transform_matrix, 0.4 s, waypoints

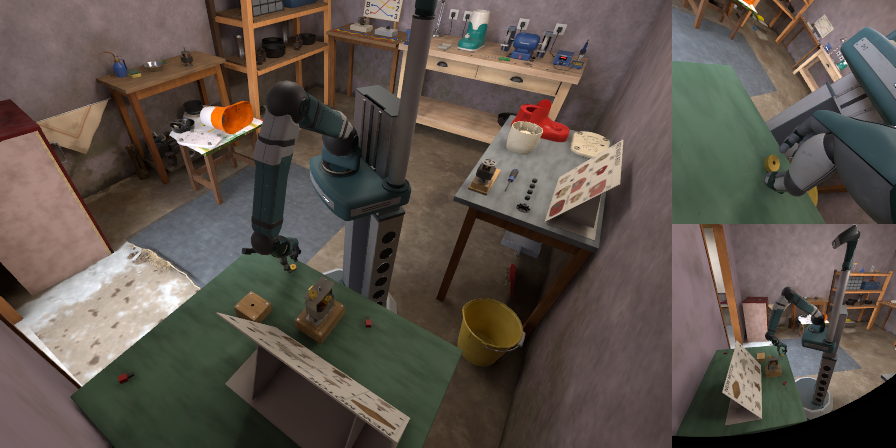R 305 172 27, -10 9 -99, -69 -73 0, 21, tips 15 22 124, 16 72 125, 6 44 74. Base. Camera 508 912 883, -33 -67 -67, -91 42 2
matrix: 0.721 -0.685 -0.103 0.305 -0.679 -0.728 0.094 0.172 -0.139 0.002 -0.990 0.027; gripper: 0.021; thumb: 0.015 0.022 0.124; index: 0.016 0.072 0.125; middle: 0.006 0.044 0.074
base: 0.000 0.000 0.000

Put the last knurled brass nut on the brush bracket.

matrix: 0.723 -0.684 -0.100 0.306 -0.677 -0.730 0.093 0.172 -0.137 0.000 -0.991 0.017; thumb: 0.016 0.021 0.124; index: 0.015 0.072 0.125
